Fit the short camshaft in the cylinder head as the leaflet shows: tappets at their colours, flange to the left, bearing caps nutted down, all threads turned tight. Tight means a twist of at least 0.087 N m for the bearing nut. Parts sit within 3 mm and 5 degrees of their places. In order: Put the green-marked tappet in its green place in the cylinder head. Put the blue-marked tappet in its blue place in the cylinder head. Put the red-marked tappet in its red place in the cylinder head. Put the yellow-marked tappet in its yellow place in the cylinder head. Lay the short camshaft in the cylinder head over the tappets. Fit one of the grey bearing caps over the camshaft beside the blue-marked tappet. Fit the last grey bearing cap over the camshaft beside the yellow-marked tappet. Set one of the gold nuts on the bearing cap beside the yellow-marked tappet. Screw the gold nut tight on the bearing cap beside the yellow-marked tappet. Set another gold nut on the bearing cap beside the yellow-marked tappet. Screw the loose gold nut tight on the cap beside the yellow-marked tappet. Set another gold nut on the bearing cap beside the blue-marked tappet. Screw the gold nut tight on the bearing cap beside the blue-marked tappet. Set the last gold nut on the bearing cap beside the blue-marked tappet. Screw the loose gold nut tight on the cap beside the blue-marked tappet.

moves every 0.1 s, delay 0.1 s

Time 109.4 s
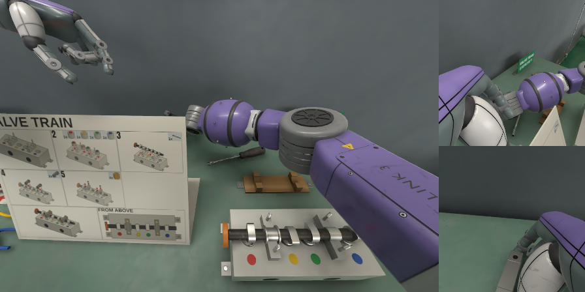C543 R462599373451586509518500598046t515505624i514588625m506544566r490541558e540543300 L445520319549577459436500423025t515481625i515425625m506457574r490460566e393539274 E500542

R511477499m500501498r500501498e515482503
R515478498
R519481498
R522484498
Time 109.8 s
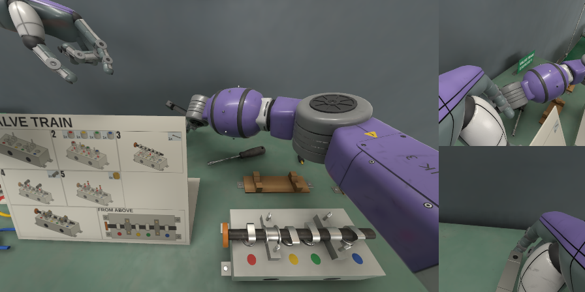C543 R465592373451586509519500598046t515505624i514588625m506544564r490542556e546536301 L445520319549577459436500423025t515481625i515425625m506457574r490460566e393538274 E500542

R522485498
R523485498
R523486498e523489498
R523486498e522487497
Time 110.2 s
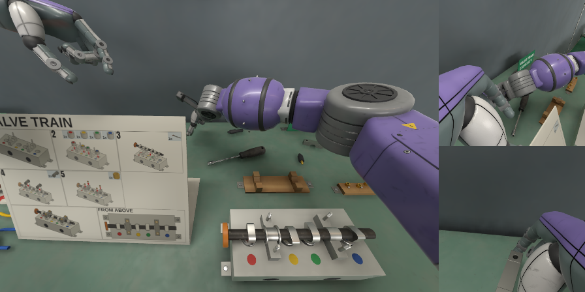C543 R475585372451586509519500598046t515505624i514588625m506545563r490542556e556533300 L445520319549577459436500423025t515481625i515425625m506457574r490460566e393539274 E500542

R524485498
R525484498
R528483497
R534477492
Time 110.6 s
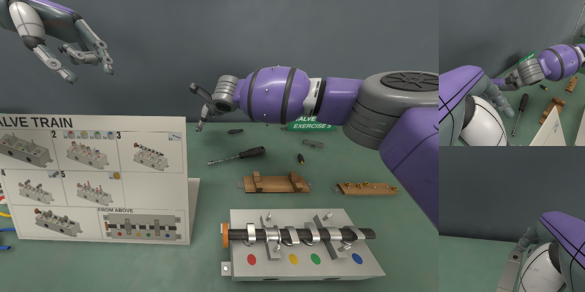C543 R485579371451586510519500598046t515505624i514588625m506545563r490542556e566528299 L445520319549577459436500423025t515481625i515425625m506457574r490460566e393539274 E500542

R540471485e540481485
R539469473
R533470461
R526472452
